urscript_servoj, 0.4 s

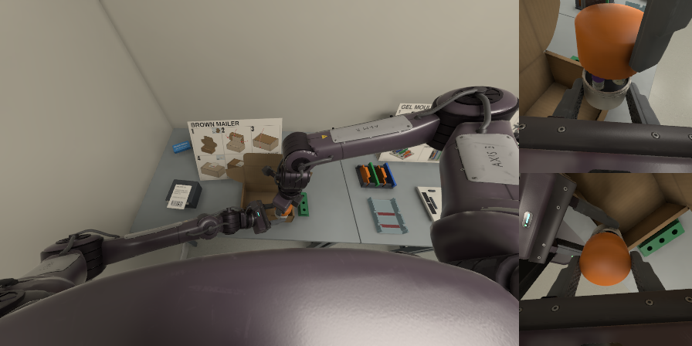R joints 89 35 -112 120 -70 -12 -55, 345 -113 203, 0 0 -100, 75 -66 0, 60. L joints 28 37 -86 98 -4 0 -148, 344 -102 128, 22 -88 -42, -97 -24 0, 52. Torso joints 875. Base. Camera 124 -6 792, 53 -4 -85, -8 -100 0
servoj([1.5557, 0.6054, -1.9609, 2.0994, -1.2304, -0.2090, -0.9646]) # right
rq_move(117) # right
servoj([0.4941, 0.6388, -1.5082, 1.7144, -0.0675, 0.0055, -2.5904]) # left
rq_move(135) # left
set_torso([0.875])
set_base([0.000, 0.000, 0.0000])

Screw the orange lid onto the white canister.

servoj([1.5559, 0.6075, -1.9619, 2.0921, -1.2277, -0.2072, -0.9753]) # right
rq_move(139) # right
rq_move(157) # left
set_base([0.000, 0.000, -0.0001])
